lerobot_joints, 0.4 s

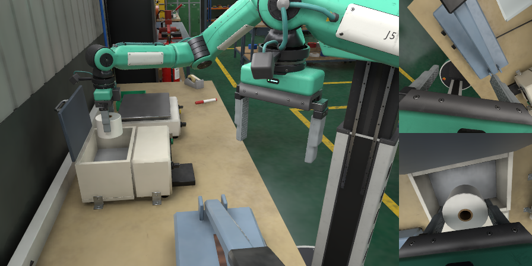R joints -1 51 13 86 50 -97 34, 451 -653 222, 0 0 -100, -71 -70 0, 79. L joints 70 12 -70 90 70 -105 72, 578 -22 400, 0 0 -100, 0 -100 0, 110. Torso joints 889. Camera 1009 174 634, -70 -57 -43, -63 78 -1
{"right_j1.pos": -0.7, "right_j2.pos": 51.0, "right_j3.pos": 13.2, "right_j4.pos": 86.3, "right_j5.pos": 49.9, "right_j6.pos": -96.7, "right_j7.pos": 34.1, "right_grip.pos": 72, "left_j1.pos": 70.5, "left_j2.pos": 12.4, "left_j3.pos": -70.2, "left_j4.pos": 90.3, "left_j5.pos": 70.3, "left_j6.pos": -104.6, "left_j7.pos": 72.0, "left_grip.pos": 100, "t1.pos": 889.0}

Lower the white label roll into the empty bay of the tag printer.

{"right_j1.pos": 0.4, "right_j2.pos": 50.1, "right_j3.pos": 11.4, "right_j4.pos": 83.1, "right_j5.pos": 48.5, "right_j6.pos": -93.9, "right_j7.pos": 32.5, "right_grip.pos": 63, "left_j1.pos": 70.4, "left_j2.pos": 12.4, "left_j3.pos": -70.2, "left_j4.pos": 90.3, "left_j5.pos": 70.3, "left_j6.pos": -104.6, "left_j7.pos": 72.0, "left_grip.pos": 100, "t1.pos": 889.1}
